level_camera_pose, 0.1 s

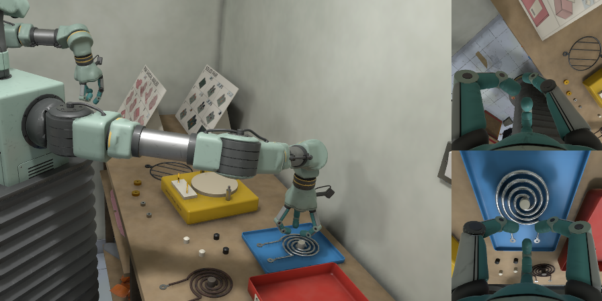R 250 692 1054, -1 100 0, -16 0 -99, 30, tips 0 -23 132, 20 12 132, -20 12 133. L -434 517 1553, 13 97 22, 96 -18 23, 10, tips 0 -1 147, 16 -9 108, -17 -9 108. Base. Camera 756, 3 40 92, 100 -8 0
R563673513499600500484500401030t500500500i500500500m500500500 L391629638513597522596482523010t500500500i500500500m500500500 B500500500

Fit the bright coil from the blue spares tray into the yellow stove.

R569676518500600500483500401030
